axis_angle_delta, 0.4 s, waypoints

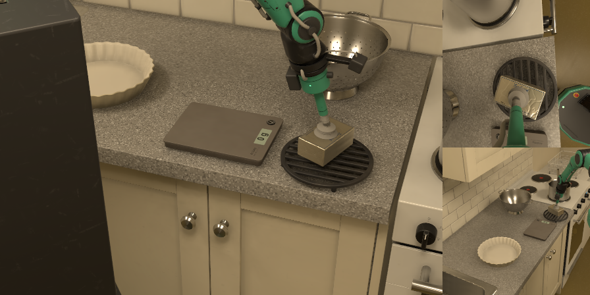R 60 -613 65, 1 -31 -95, -70 68 -23, 0. Camera -917 58 857, 75 -34 -57, -42 -91 -1

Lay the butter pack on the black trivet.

position: -0.1 -0.2 -1.8; rotation: -0.43 0.90 -0.03 0.8; gripper: 4.0
